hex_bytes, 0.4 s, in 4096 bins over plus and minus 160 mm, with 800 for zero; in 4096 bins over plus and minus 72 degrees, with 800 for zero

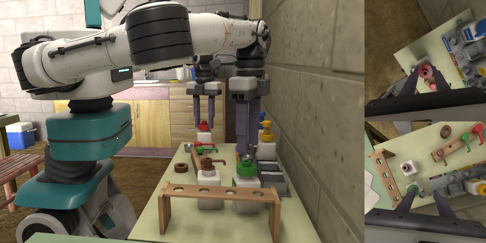R 157 207 625, 0 100 0, 58 0 81, 60. L 78 249 999, 0 100 0, 85 0 -52, 46. Base. Camera 359, -1 23 97, 100 3 0

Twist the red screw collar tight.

76D6317698058054638778008008048017FEDB1B87800800800
